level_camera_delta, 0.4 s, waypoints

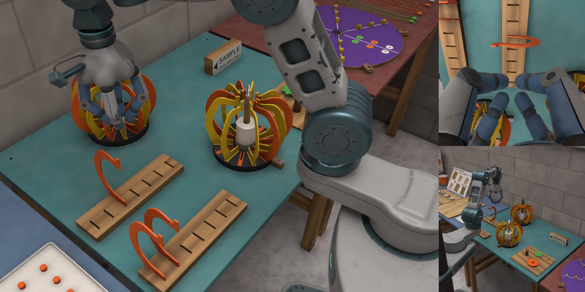R -193 520 637, 6 100 -4, -15 5 99, 19, tips 0 -19 157, 19 0 157, 0 19 157, -19 0 157. Base. Camera 748, 0 69 73, 100 -1 0

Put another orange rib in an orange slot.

R463547467495504495500t500501500i500500500m500499500r501500500 B500500500
